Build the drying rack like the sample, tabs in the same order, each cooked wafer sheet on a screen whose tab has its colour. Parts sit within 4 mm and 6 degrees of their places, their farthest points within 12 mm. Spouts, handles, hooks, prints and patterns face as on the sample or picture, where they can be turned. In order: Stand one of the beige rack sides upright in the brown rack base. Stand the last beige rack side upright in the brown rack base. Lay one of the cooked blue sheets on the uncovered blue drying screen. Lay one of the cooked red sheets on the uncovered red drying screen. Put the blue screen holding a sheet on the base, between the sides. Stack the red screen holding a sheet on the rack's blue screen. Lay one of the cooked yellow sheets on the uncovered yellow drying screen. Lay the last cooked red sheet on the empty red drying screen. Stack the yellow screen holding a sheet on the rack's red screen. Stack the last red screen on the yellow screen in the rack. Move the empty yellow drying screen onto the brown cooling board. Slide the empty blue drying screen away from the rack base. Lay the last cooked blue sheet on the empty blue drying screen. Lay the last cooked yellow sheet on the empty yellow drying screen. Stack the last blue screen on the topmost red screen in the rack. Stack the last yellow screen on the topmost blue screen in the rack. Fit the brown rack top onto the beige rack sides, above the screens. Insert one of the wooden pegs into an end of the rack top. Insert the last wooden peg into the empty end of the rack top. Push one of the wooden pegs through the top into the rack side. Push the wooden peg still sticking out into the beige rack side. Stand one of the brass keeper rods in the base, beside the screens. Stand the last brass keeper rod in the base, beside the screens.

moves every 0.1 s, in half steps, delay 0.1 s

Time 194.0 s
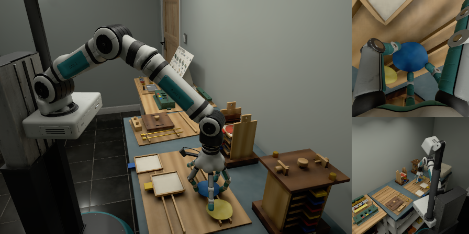C526 R524651421500600500597500524071t500457647i613463629m526535647r475535646l387463629e446530454

Rt500505498i495502504m497496499r502497499l506502505
Ri493502506
Ri494502505l506502505
Ri494502505l506502505
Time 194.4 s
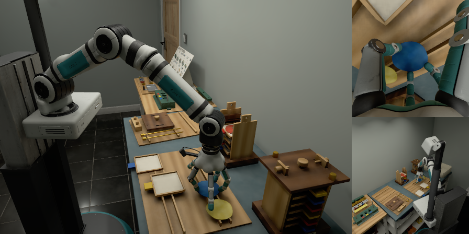C526 R524651421500600500597500525069t500458646i608465633m525535647r475534646l392465633e446530454

Ri494502505l506502505
Ri494502504l506502504
R498498499i494502504l506502504
R496480500l507502504
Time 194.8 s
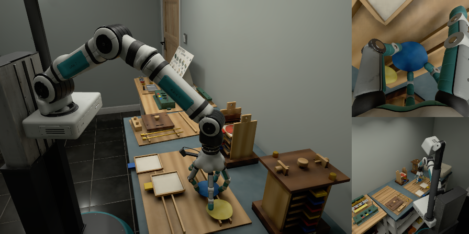C526 R524651421500600500597500525069t500458646i601467639m525535647r475534646l399467638e446530454

R490462505i495502503l507502504
R468458518
R441468535
R417482549499502502500i497501501
